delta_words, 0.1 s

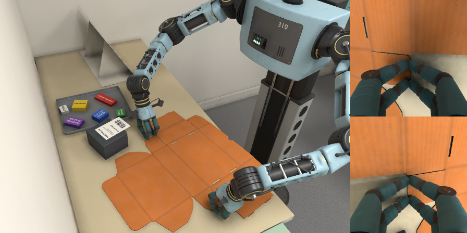R -74 842 871, 21 94 -28, 56 -35 -75, 0, tips 18 -5 130, 19 8 130, -19 7 130, -19 -6 130. L 173 842 543, -20 94 27, 57 34 -75, 0, tips 18 6 130, 19 -8 130, -19 -7 130, -19 7 130. Base. Camera 858, 2 65 76, 100 -3 0

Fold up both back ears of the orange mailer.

R right 5 near 7 tipaway 0t500508496i500488495m500489495r500511494 L left 4 away 6t500497499i500504499m500503499r500498499 B500500500
